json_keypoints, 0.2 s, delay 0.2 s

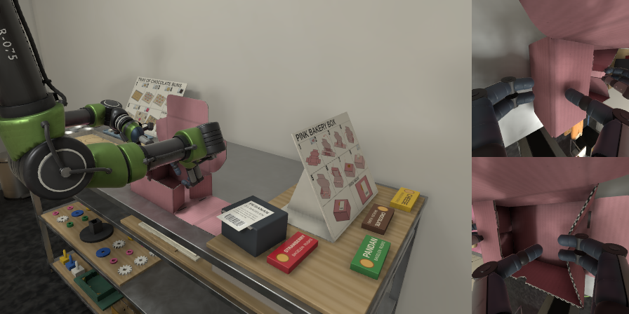R 507 -57 71, 20 43 -88, 12 -90 -41, 21, tips 0 -19 130, 12 19 132, -12 18 130. L 507 112 74, 19 -53 -82, -9 -85 53, 42, tips 0 29 128, 12 -30 130, -12 -30 131. Base. Camera -11 -745 463, 69 63 -35, 68 -73 2
{"right": {"points": [482.3, -108.3, 176.4, 504.5, -38.7, 79.0, 509.3, -75.4, 62.3], "thumb": [0.0, -19.4, 129.8], "index": [11.5, 18.7, 132.0], "middle": [-11.5, 17.8, 130.1]}, "left": {"points": [484.2, 175.9, 172.8, 504.2, 85.8, 90.2, 509.6, 138.0, 57.6], "thumb": [0.0, 28.9, 128.2], "index": [11.5, -30.3, 130.4], "middle": [-11.5, -29.6, 130.6]}, "base": [0.0, 0.0, 0.000]}

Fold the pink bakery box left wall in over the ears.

{"right": {"points": [482.6, -111.2, 164.5, 502.9, -35.9, 69.9, 508.6, -80.6, 48.7], "thumb": [0.0, -18.9, 129.6], "index": [11.5, 29.5, 135.6], "middle": [-11.5, 24.7, 133.8]}, "left": {"points": [483.7, 153.1, 173.4, 504.9, 67.6, 85.5, 509.7, 126.4, 54.6], "thumb": [0.0, 33.3, 131.3], "index": [11.5, -29.5, 130.7], "middle": [-11.5, -29.4, 131.3]}, "base": [0.1, -0.1, 0.000]}
